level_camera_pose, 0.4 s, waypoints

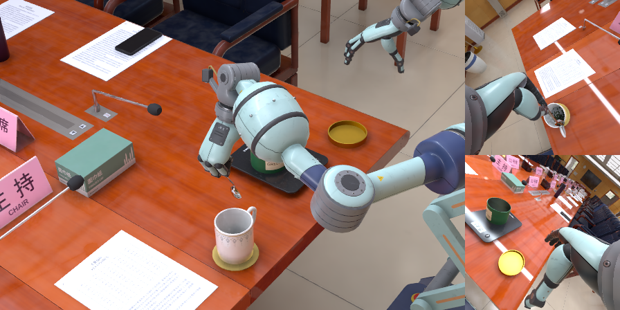R 309 1076 1661, 1 100 0, -92 1 40, 96, tips 15 -21 117, 21 115 119, 4 116 120, -13 115 117. L -71 1029 1221, 13 95 30, 55 -32 77, 0, tips 16 -41 124, 17 -53 125, 7 -45 63, -10 -44 56. Camera 2041, -3 63 78, 100 5 0
R577769665501600500408501540096t500500500i500500500m500500500r500500500 L482757555513595530555468577000t500500500i500500500m500500500r500500500

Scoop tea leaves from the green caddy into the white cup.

Rt500499500r500499501 L485760576527587541549451572000t503482493i502518492
